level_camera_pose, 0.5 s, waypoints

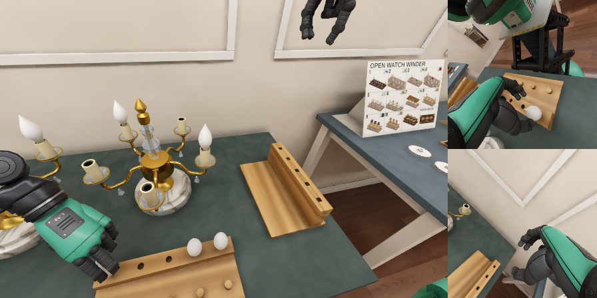R 204 53 446, -1 100 1, -44 -1 90, 44, tips 15 17 124, 24 76 125, 6 76 125, -10 40 66, -21 39 60. L -237 405 123, 0 100 -2, -89 1 45, 49, tips 15 -15 125, 24 -79 125, 6 -79 125, -10 -41 66, -22 -39 59. Base. Head -14 32. Camera 518, 2 65 76, 100 -4 0
R551513361499600501456499590044t500500500i500500500m500500500r500500500l500500500 L441601281500600498411501545049t500500500i500500500m500500500r500500500l500500500 B500500500 E500500

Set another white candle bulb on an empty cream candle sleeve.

Ri500501500 L440610282500600499411501545038t500495500i500504500m500504500r500501500
